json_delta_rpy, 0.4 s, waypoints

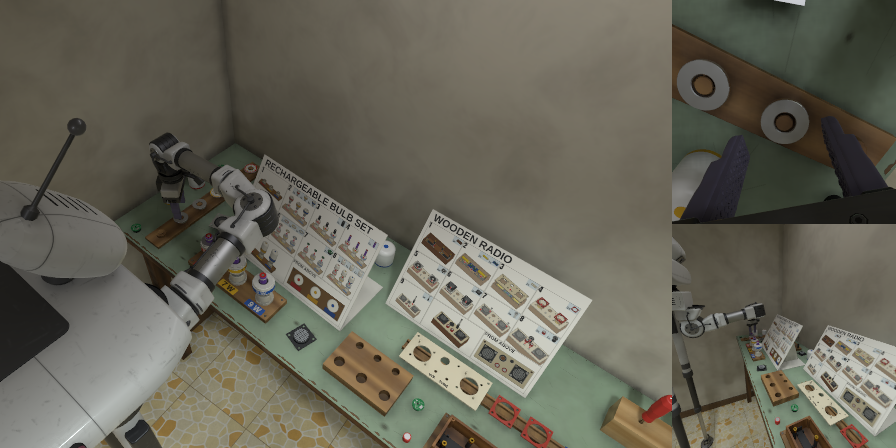R 625 387 70, 0 -1 -100, -76 -65 1, 56. Base. Camera 35 -566 1199, 56 37 -74, 62 -78 7

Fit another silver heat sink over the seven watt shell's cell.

{"arm": {"position": {"x": -2.5, "y": 1.8, "z": -37.2}, "rotation": {"roll": -0.1, "pitch": 0.1, "yaw": -0.4}}}
